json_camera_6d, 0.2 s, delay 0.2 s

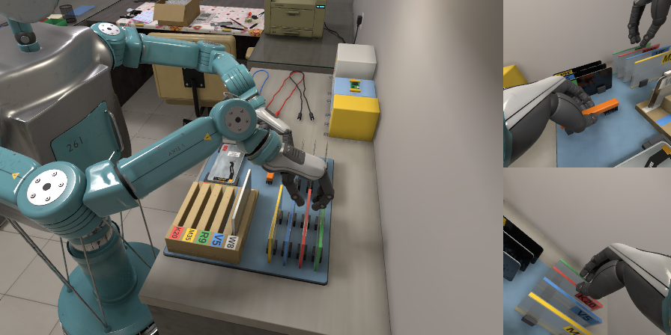R 108 62 655, 18 77 61, 96 -1 -28, 13, tips 15 33 124, 21 61 126, 4 61 125. L 54 -15 869, -6 98 17, -98 -9 20, 11, tips 17 -36 122, 23 -62 124, 5 -61 123. Base. Camera 586, 0 -76 -65
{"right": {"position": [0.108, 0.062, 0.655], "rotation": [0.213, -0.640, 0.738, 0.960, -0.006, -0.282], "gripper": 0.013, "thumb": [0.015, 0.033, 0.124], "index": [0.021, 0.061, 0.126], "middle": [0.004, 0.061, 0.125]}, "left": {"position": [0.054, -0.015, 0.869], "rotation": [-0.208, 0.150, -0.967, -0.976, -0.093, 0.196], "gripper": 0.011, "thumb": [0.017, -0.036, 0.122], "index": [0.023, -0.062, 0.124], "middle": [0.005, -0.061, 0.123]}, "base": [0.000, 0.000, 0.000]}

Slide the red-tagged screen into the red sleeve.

{"right": {"position": [0.108, 0.062, 0.655], "rotation": [0.213, -0.640, 0.738, 0.959, -0.007, -0.282], "gripper": 0.014, "thumb": [0.015, 0.032, 0.124], "index": [0.021, 0.062, 0.126], "middle": [0.004, 0.061, 0.126]}, "left": {"position": [0.054, -0.015, 0.869], "rotation": [-0.208, 0.149, -0.967, -0.976, -0.093, 0.196], "gripper": 0.027, "thumb": [0.014, -0.027, 0.122], "index": [0.023, -0.068, 0.124], "middle": [0.005, -0.070, 0.123]}, "base": [0.000, 0.000, 0.000]}
